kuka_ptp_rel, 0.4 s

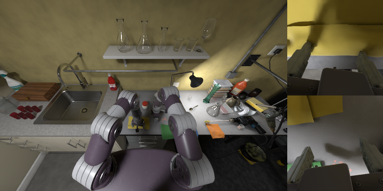R joints -10 66 8 86 0 20 -80, 488 -114 850, 0 0 -100, 100 0 0, 94. L joints -22 54 30 87 -1 8 12, 404 48 831, 1 0 -100, -19 -98 0, 92. Torso joints 820. Base. Head 0 48. Camera 22 -1 1694, 67 0 -74, 0 -100 0

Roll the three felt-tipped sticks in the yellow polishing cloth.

; hold
